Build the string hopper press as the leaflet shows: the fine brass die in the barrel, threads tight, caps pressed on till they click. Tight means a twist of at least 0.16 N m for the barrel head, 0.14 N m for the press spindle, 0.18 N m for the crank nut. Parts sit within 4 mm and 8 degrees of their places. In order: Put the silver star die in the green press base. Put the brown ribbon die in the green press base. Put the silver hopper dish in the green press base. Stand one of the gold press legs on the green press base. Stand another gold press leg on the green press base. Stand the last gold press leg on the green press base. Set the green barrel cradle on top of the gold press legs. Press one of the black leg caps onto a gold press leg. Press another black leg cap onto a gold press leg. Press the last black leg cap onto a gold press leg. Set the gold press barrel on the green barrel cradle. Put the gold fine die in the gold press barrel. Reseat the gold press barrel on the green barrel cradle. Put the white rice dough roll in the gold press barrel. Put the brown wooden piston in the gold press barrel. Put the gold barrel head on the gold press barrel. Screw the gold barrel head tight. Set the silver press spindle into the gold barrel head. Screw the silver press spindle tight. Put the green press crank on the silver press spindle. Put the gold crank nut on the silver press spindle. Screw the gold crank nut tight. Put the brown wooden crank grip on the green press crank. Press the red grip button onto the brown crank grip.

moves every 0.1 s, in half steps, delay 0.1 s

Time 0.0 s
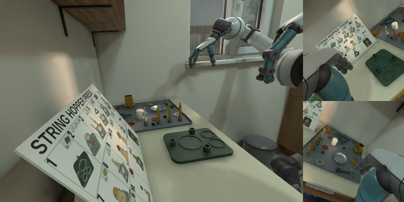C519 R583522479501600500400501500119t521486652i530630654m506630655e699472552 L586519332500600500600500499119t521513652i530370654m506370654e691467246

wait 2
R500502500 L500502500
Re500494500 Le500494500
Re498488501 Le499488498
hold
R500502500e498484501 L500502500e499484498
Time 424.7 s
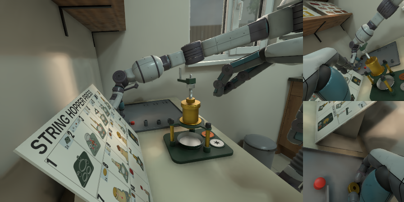C519 R447587417501600501463501407010t524536633i526580635m509554593e559502456 L549531311473590535554544428119t521514652i530370654m506370654e644442197

Ri500495500
Rt500499499i500498499m500500499
Rt501503498i501494497m500500497
Rt501508496i502492495m500499496
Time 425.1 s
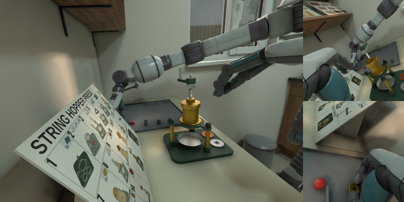C519 R447587417501600501463501407009t524536633i526578636m509554593e559502456 L549531311473590535554544429119t521514652i530370654m506370654e644442197

Rt501509496i502492496m500500496
Rt501511496i502490496m500500496
Rm500500496
Rm500500496
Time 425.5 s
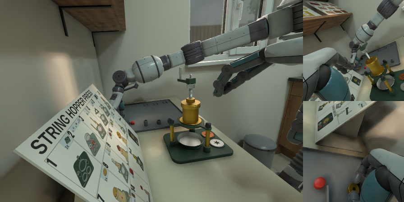C519 R447587417501600501463501407009t524536633i527578635m509554587e559502456 L549531311473590535554544428119t521514652i530370654m506370654e644442197

Rm500500496
Rt501508497i501492497m500500498
Rt500503499i500497499m500500501
Rt500499500i500501500m500500503
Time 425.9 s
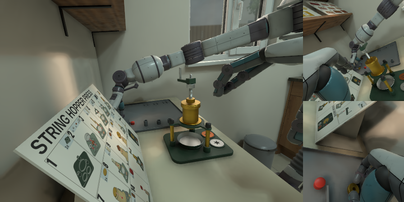C519 R447587417501600501463501407009t524537633i527578636m509554583e559502456 L549531311473590535554544428119t521514652i530370654m506370654e644442197

hold
Rt500498500i500502500m500500501
Ri500503500m500500501
Rt500499500i499502500m500500504
Rt500501500m500500505
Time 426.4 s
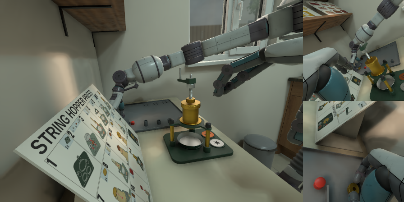C519 R447587417501600501463501407012t524535633i527580636m509554586e559502456 L549531311473590535554544428119t521514652i530370654m506370654e644442197

R500502500t500501500m500501505
R500504500
hold
R500502500m500500501
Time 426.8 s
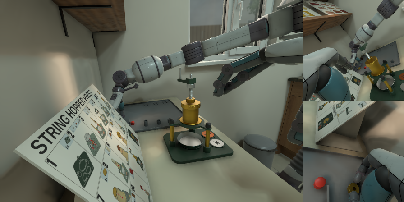C519 R447588417501600501463501407011t524536633i526580636m509555592e559502456 L549531311473590535554544428119t521514652i530370654m506370654e644442197

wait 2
Rt500503500i500496500
Rt500504500i500494500
Rt500504500
Rt500501499i500498498
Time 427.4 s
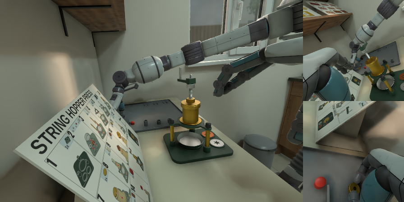C519 R447588417501600501463501407009t524537634i526578636m509554593e559502456 L549531311473590535554544428119t521514652i530370654m506370654e644442197

Rt501503498i501496497m500500498
Rt501504498i501495497m500499496
Rt501506498i501494498
Rt500507498i501493498m500500496
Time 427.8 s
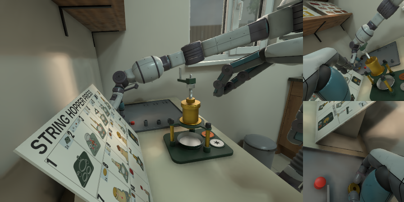C519 R447588417501600501463501407009t524536633i526578635m509554590e559502456 L549531311473590535554544428119t521514652i530370654m506370654e644442197

Rt500507497i501493497m500500496
Rt500508497i501492497m500500496
hold
Rt501509496i502491496m500501497
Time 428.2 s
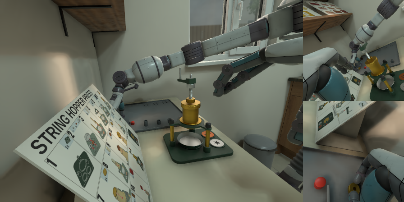C519 R447588417501600501463501407009t524537634i526578636m509554585e559502456 L549531311473590535554544429119t521514652i530370654m506370654e644442197

hold
R500494500
R502480499t501511496i501489495m500501497
R508462493
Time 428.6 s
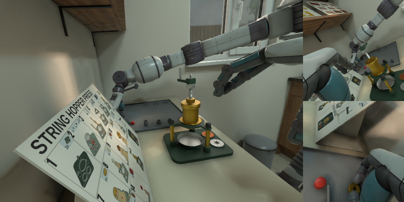C519 R447587417501600501463501407009t524537633i527578636m509555583e559501457 L549531311473590535554544429119t521514652i530370654m506370654e644442197

R521450487500502500500
R535440480e523456575
R549428471500504500500t502512495i502489495m500500498e530446583
R559422461500504500500e533444580
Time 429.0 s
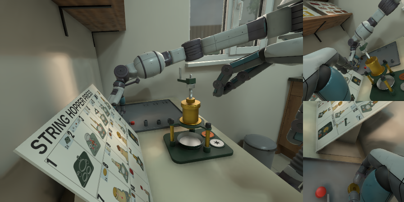C519 R452576414500600501461501408010t524537634i526577636m509556580e564493472 L549531311473590535554544429119t521514652i530370654m506370654e644442197

R565418459497504500500e534444572
R568418456497504500500
R568414456499506498500
R568416456
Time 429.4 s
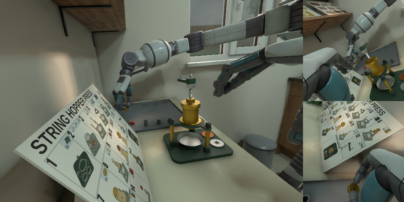C519 R466559406499600502458501409009t524537634i526578636m509556578e571481485 L549531311473590535554545429119t521514652i530370654m506370654e644442197

R568416456499504498500e526444539
R568416456499504498500e523442533
R567414458499506498500e522444528
R568416456e520450523
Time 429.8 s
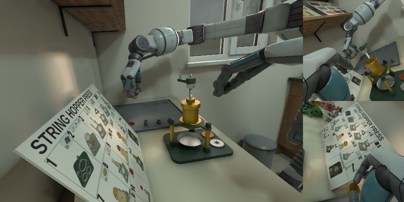C519 R480542397499600502455501411009t524537634i526578636m509556578e576469493 L549531311473590535554544429119t521514652i530370654m506370654e644442197

R567414458499504498500e520452520
R568416456499504498500e519452515
R567416458499506498500e516454512
R570420455e515452508
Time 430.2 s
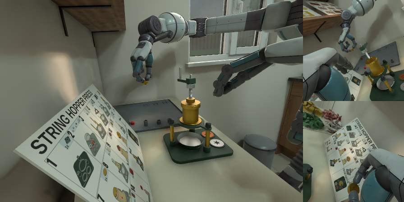C519 R494524388499600501451501413009t524537634i526578636m509556578e580459496 L549531311473590535554544428119t521514652i530370654m506370654e644442197

R575426453500504497500
R580438449499504498500
R589466443499506498500
R590488445e502476496
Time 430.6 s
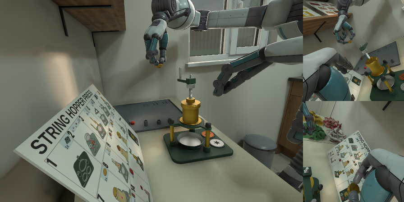C519 R510511378500600501448501414009t524537634i526578636m509556578e582452497 L549531311473590535554544428119t521514652i530370654m506370654e644442197

R584500447502504499500e498474491
R574514454e494486490
R562516459499502498500e493496492
R546524470499502498500e491502489
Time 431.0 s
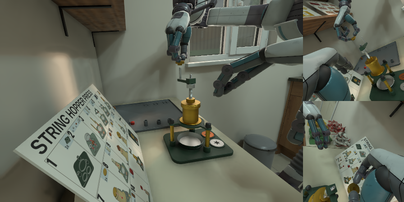C519 R527511368500600502446501416009t524537634i526578636m509556578e581448496 L549531311473590535554544428119t521514652i530370654m506370654e644442197

R527530482e492506494
R512524492
hold
hold
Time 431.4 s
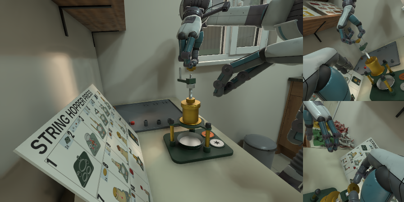C519 R532516364500600501445501416009t524537634i526578636m509556578e580449495 L549531311473590535554544428119t521514652i530370654m506370654e644442197

hold
hold
R498502501
R498504501
R497506500500502497500
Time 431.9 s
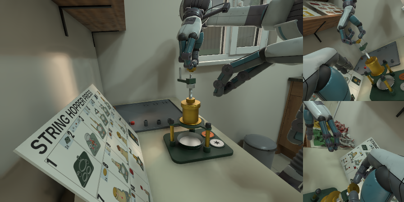C519 R532516364500600501445501416009t524537634i526578636m509556578e580449495 L549531311473590535554544428119t521514652i530370654m506370654e644442197

R497506500
R497504500500500497500
R500502500
R500504500
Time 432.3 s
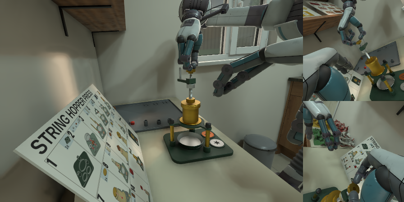C519 R532517364502600501445502417009t524537634i526578636m509556578e580450494 L549531311473590535554544428119t521514652i530370654m506370654e644442197

R501508502
R500510500
R500510500
R500510500
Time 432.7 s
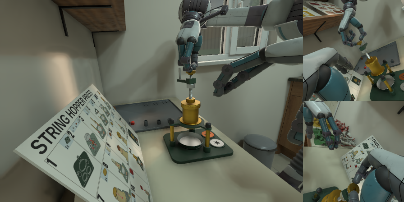C519 R532519364502600501445502417009t524537634i526578636m509556578e580451494 L549531311473590535554544428119t521514652i530370654m506370654e644442197

R500510500
R500508500
R500500500
hold
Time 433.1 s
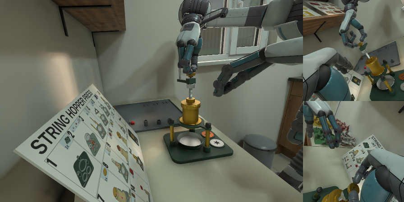C519 R532520364502600501445502417009t524537634i526578636m509556578e579451494 L549531311473590535554544428119t521514652i530370654m506370654e644442197

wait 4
Rt501511495
Rt500505498i501495498
Rt500499500i500500501
Ri500501500
hold
Rt500498500i500502500
Rt500497500i500502500
Ri499503500m500500501
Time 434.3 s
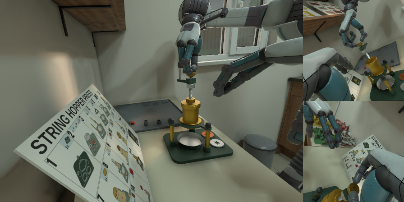C519 R532520364502600501445502417012t524535634i526579636m509556578e579451494 L549531311473590535554544428119t521514652i530370654m506370654e644442197

Rt500499500i499503499m500499506
Rt500501500i500502499m500498509
Rm500498509
Rm500500508
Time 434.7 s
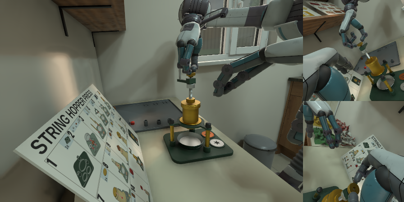C519 R532520364502600501445502417013t524534634i526582635m509554587e579451494 L549531311473590535554544428119t521514652i530370654m506370654e644442197

R500498500
R500496500m500501504
R500492500i500499500
R500486500
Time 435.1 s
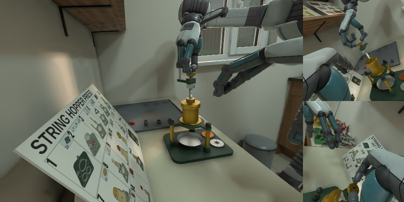C519 R532520364502600501445502417013t524535634i526582635m509554592e580451495 L549531311473590535554544428119t521514652i530370654m506370654e644442197

R500482500
R500486500
hold
R500498500
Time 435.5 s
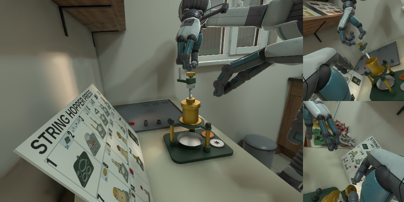C519 R532517364502600501445502417013t524535634i526581635m509554593e580450495 L549531311473590535554544428119t521514652i530370654m506370654e644442197

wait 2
Rt500499501i499503503m500500501
Rt500490511i499513513m499502516
Rt501474519i502531519m498516541
Rt500462517i503541514m499553556
Rt500462508i506533505m501565544
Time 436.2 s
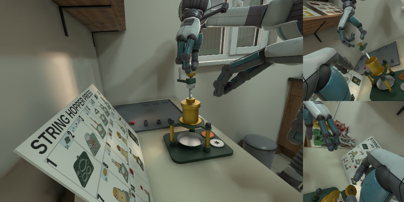C519 R532517364502600501445502417044t525518649i526604653m507560622e580450495 L549531311473590535554544428119t521514652i530370654m506370654e644442197

Rt498476500i507517499m502556521
Rt497489498m502531503
Rt497496499i503501500m501514500
hold
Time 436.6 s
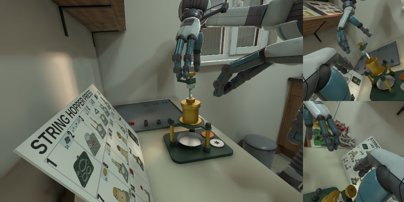C519 R532517364502600501445502417119t522487652i533629654m509626655e580450495 L549531311473590535554544428119t521514652i530370654m506370654e644442197

R500496500t499508502i500497501m500496500
R501486502500500503500t500513502i500493501m500491500
R504478502498500504500t500515501i500490501m500489500
R505478503t500511500i500490500m500490500
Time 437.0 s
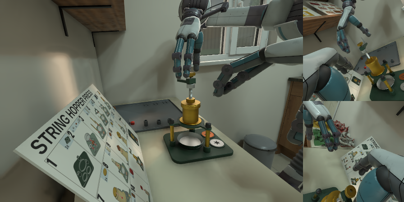C519 R532515365501600501445502417107t521496654i533624655m509623655e581449495 L549531311473590535554544429119t521514652i530370654m506370654e644442197

R504484502498500501500t500509499i500491499m500490499
R503492500t500509500i500490500m500489500
R500498500t500510500i500490500m500489500
Rt500511500i500489500m500489500
